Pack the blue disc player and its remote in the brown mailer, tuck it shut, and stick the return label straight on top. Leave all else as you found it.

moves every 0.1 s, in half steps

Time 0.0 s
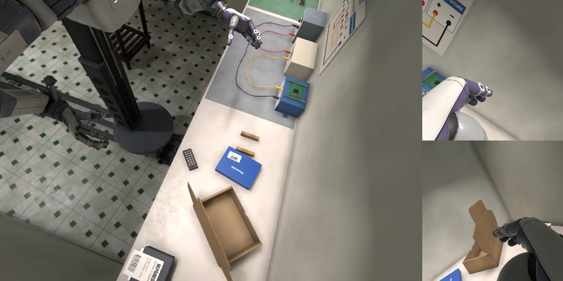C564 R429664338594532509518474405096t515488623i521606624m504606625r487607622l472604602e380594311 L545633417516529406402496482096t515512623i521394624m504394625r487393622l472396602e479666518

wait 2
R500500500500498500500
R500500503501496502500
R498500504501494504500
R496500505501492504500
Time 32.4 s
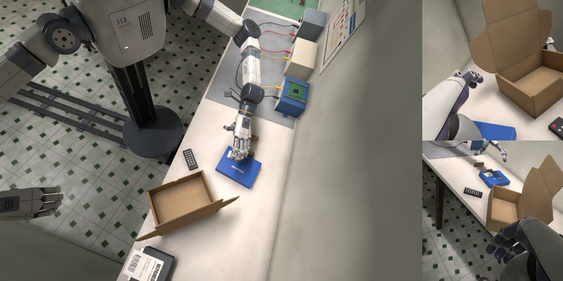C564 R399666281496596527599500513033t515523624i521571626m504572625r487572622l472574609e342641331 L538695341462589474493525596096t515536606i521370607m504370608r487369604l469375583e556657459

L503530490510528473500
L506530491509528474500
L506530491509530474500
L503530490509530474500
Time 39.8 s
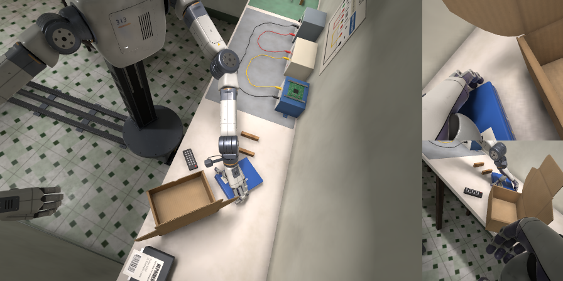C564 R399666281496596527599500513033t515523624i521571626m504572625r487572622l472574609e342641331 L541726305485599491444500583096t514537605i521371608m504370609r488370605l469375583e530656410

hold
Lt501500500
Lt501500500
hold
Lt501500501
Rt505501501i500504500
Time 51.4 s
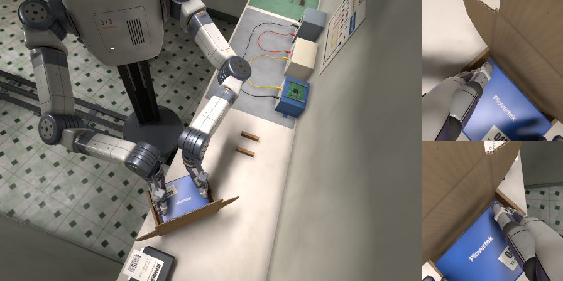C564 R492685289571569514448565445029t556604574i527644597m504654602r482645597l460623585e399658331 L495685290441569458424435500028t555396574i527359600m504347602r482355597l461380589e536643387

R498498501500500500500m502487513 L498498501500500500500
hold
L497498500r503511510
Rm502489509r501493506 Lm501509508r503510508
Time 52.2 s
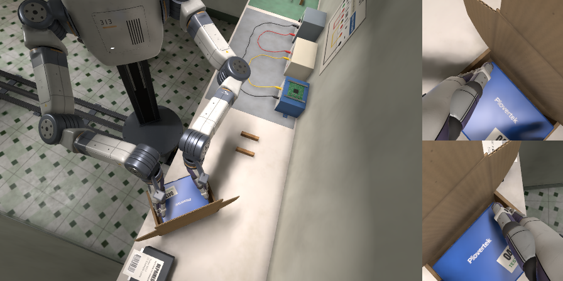C564 R492686288570570513447564445028t556604574i527644597m505651605r483642601l460623585e399658331 L496686290441569458424435499026t555396574i527359600m505350606r483358601l461380589e536643387

R531536505503494488500m501493506r501494506 L477534482m500506505r502505505
R523544508m502492507r501493507 L477542489m500507507r502507507
R517544510m502492508r501492508 L478544494
R515544511m502490510 L479546495
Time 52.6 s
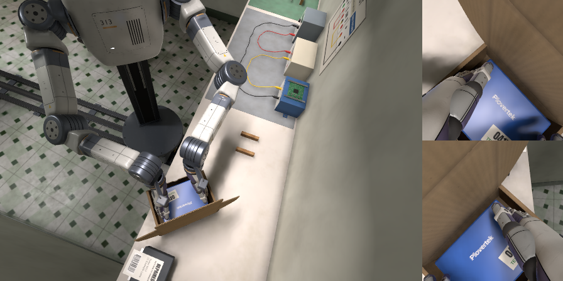C564 R494696287572568515449566445030t556604574i527644597m504655600r482646596l460623585e400662333 L495696288440568458425434500029t555396574i527359600m504345600r482354596l461380588e534648387

R515544511 L480544497
R515544511r501490510 L480544497497502507500m501510510r503510510
R517538510m502489511 L482536496m501510511
R517528510r502490511 L481528494r503510511e490512500
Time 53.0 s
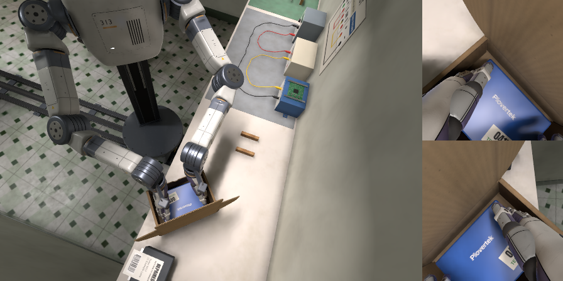C564 R494705287572568515449566445030t556604574i527644597m504654600r482646596l460623585e400665335 L496705288440568458425434500029t555396574i527359600m504345600r482354596l461380588e532652387

R517522513m502489512 L481520494m501511511r503511511
R513514511501498494500r502489511 L483514497496502505500m501510511
R506508505499500498500m502488512 L493510500498500501500m501511511
R500502500498502501500m502488512 L498504501500500497500
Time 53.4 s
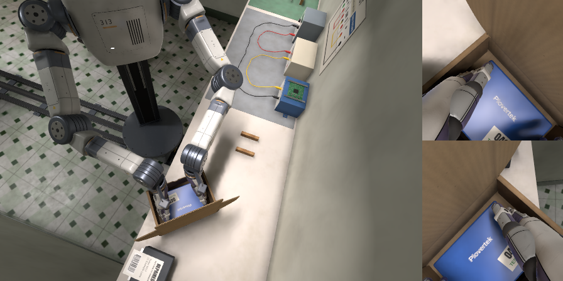C564 R493709287571569514448565445029t556604574i527644597m505652603r483643599l460623585e400667336 L496709288441569458424435499027t555396574i527359600m505348604r483357599l461379588e531653388

R497502500498502504500 L503502500502500496500
R497500500r501492508 L503500500500500497500
R500498500500500500500 L500498500
Rm501494506 Lm500505505r501506505
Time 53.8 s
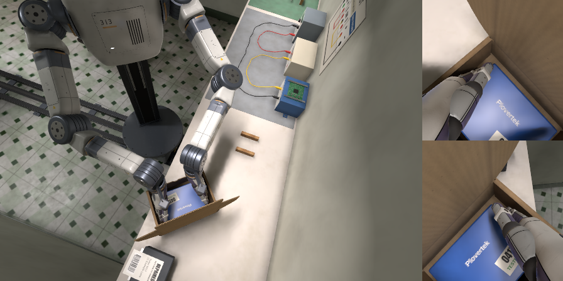C564 R492709286569571512445563445026t556604574i527644597m505647609r483638604l460623585e400666336 L498709289444571458422437498025t555396574i527359600m505353609r484361604l461379588e531653387

Rm501495505 Lm499502501r501505504
R505498504m500497503r500497503 Lm499500500r501504503
Rm500497502r500498502 L494498499m499499499r501503503
Rm500498501r500499501 Lr501501502
Rm500499500r501500500 Lr500501501
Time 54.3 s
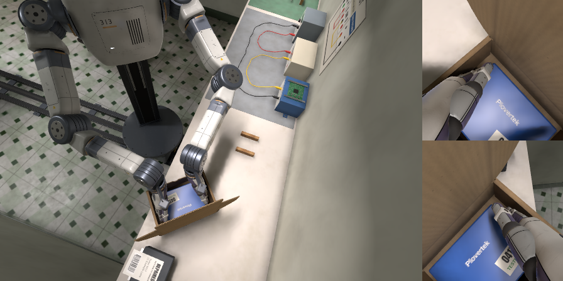C564 R492709286569571512445563445026t556604574i527644597m505647608r483639604l460623585e400666336 L497709289443571458422437498026t555396574i527358600m505352607r483360603l461379588e531653387

R502486503m500499500r500500499 L497486500m499500500r500500501
R502470503m500500499r500501499e495486489 L497470500m499499499r500500501
R501446504m500501499r500501498 L498448501m500498498r501500500
R499428506m500502498r500502497 L498430504m500498498r500499498
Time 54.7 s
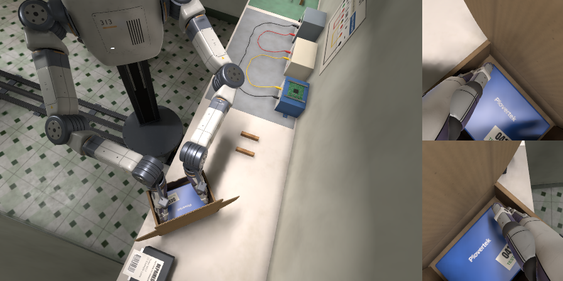C564 R492704287570571513446563445027t556604574i527644597m505648607r483641602l460623585e400664334 L497704289443571458423437499026t555396574i527358599m504350606r484360603l461379588e532651387

R496420505m500504497r499504496 L499420508m501497496r499496496e519462499
R493418505m500504496 L501418509m500497497e519460499
R468428503r500502498 L521428526r499496495e536466516
R433442499 L548444547m500499499r499497496e555478539
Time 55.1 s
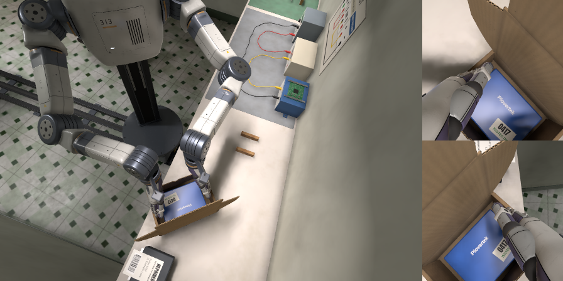C564 R488687288570570513446563445029t556604574i527644597m505653602r482645598l460623585e398659331 L499688292443571458423437499028t555396574i527358599m504346602r483358601l461379588e537644388

R412460497 L565458559r499497496
R412472497 L563470561r500497496
R429482497 L549482548r500497496
R450488496 L536488533
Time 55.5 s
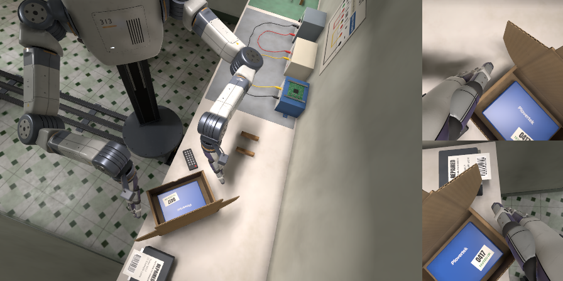C564 R473682287570570512446563445029t556604574i527644597m505653602r483645597l460623585e383660330 L510682303443571457423437499028t555396574i527358599m504347602r483358601l461379588e548642399

R477496499 L519496516
R492498499
hold
hold
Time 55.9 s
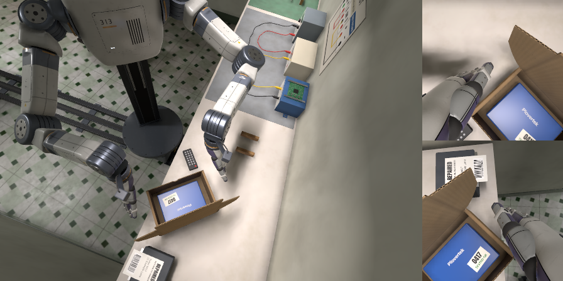C564 R470681287570570513446564445029t556604574i527644597m505653602r483645597l460623585e381660330 L512682305443570458423437499028t555396574i527358599m504346602r483358601l461379588e550642401

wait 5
R501500502 Lt502501501i500499498l500500499
Lt514511506i497505505m500515513r500499499
Lt523537523i493518515m499562524r501536519l501513510
Lt510566540i491528519m501598497r505583509l508552514
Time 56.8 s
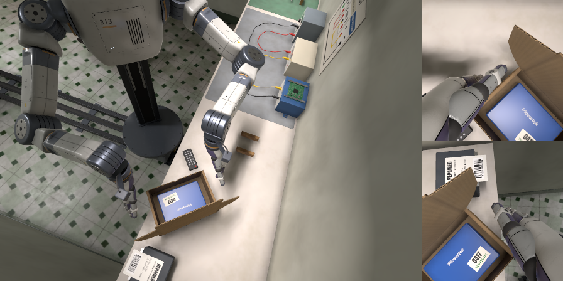C564 R471681287570570513446564445029t556604574i527644597m505653602r483645597l460623585e381660330 L512682305443570458423437499021t575418588i521373613m504390625r483380617l462388596e550642401

Lt472586544i492526515m502586460r507595468l516576488
Lt440580527i496515507m502544454r505560448l515561461
Lt447550509
Lt471525498m501502493l505504482
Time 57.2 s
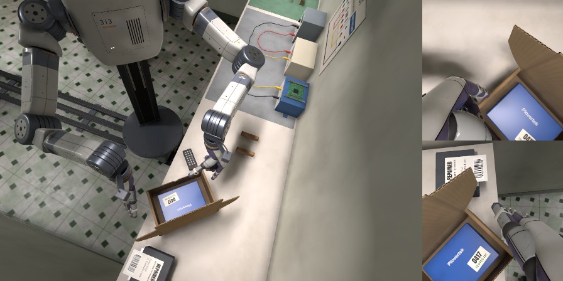C564 R471681287570570513446564445029t556604574i527644597m505653602r483645597l460623585e381660330 L512682305443570458423437499066t520506625i515394624m506456579r490461571l478461565e550642401

Lt490509497m500500495r500500495l502500494
Lt497491500i500509502m500500496r500499496l501500496
L500502503498506497500t499490501i500511502
L497506507495516496500t500486501i500513501
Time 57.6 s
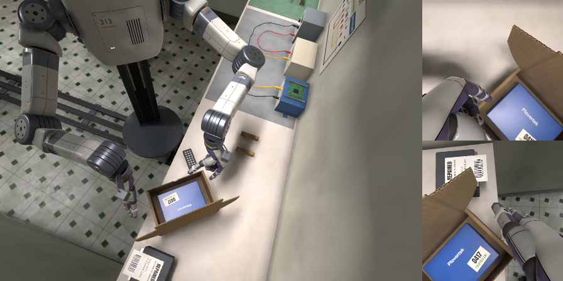C564 R471681287570570513446564445029t556604574i527644597m505653602r483645597l460623585e381660330 L512682305443571459422438501056t515501625i516404626m506456574r490460566l479461560e550642401

L497510510493526493500t500490500i500511500l500500499
L498512511490532493500t500496500i500502500
L497514512489536491500t500499500i500501500
L495516513487538489500t500497500i500503500e516500523
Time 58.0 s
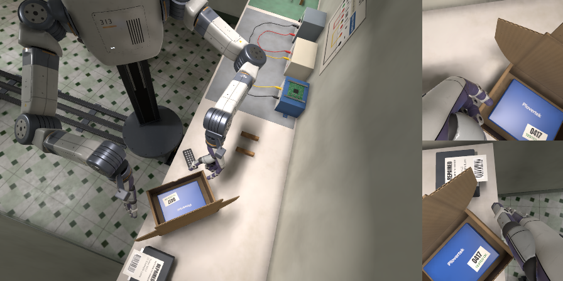C564 R471681287570570513446564445029t556604574i527644597m505653602r483645597l460623585e381660330 L511684307439571466421442520047t516495625i515410626m506456574r490460566l478461560e552644405

L495514513489538488500t500490500i500510500m500500498r500500498l500499498e515498521
L495512513487538489500t499499500i499500500m499500500r501500500l501500500
L495514513487538489500i500499500m500500501r500500501
L494514512489536491500t500504500m500500501
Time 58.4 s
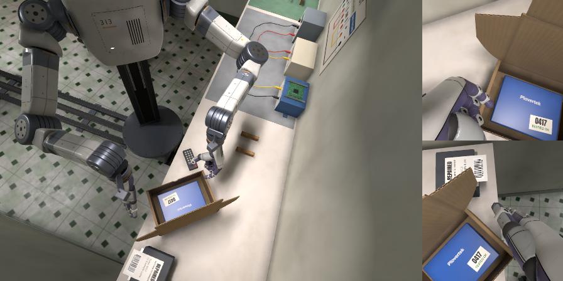C564 R471681287570570513446564445029t556604574i527644597m505653602r483645597l460623585e381660330 L510687310437574477426452547042t515492625i515414626m506456574r490460566l479461559e555644409

L495514513490536490500
L494514512487538489500
L494514512487538489500
L495514513487536489500
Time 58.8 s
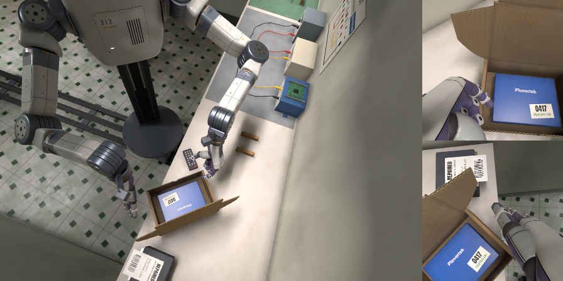C564 R471681287570570513446564445029t556604574i527644597m505653602r483645597l460623585e381660330 L509690313438577486436460566043t515493625i515414626m506456574r490460566l479461560e556646413

L495514513489536491500
L495514513489538491500
L494512512489538491500
L494514512487538489500e505498511
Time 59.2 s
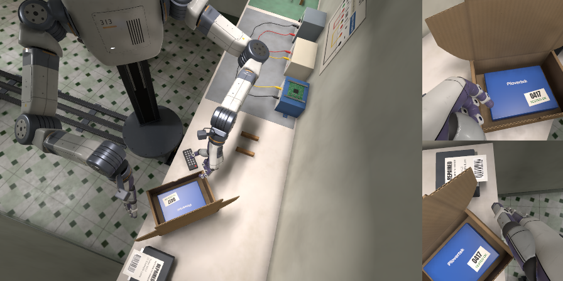C564 R471681287570570513446564445029t556604574i527644597m505653602r483645597l460623585e381660330 L508693316441581497455471585043t515493625i515414626m506456574r490460566l479461560e557647416

L492514513487536489500
L494514512487536489500
L493514515489538488500
L495514513490538490500
